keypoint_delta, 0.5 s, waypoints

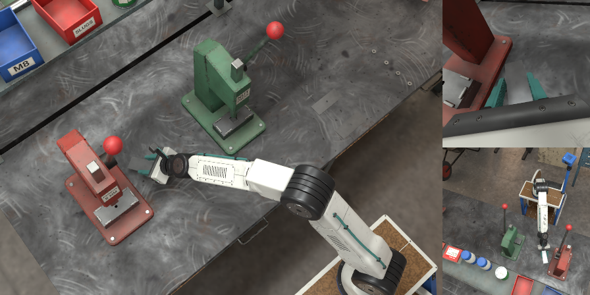R -232 1632 637, -68 68 28, 35 -3 94, 44. Camera 1694, 1 92 40, 100 -1 0

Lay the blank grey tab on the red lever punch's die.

R522476541516492408454499395
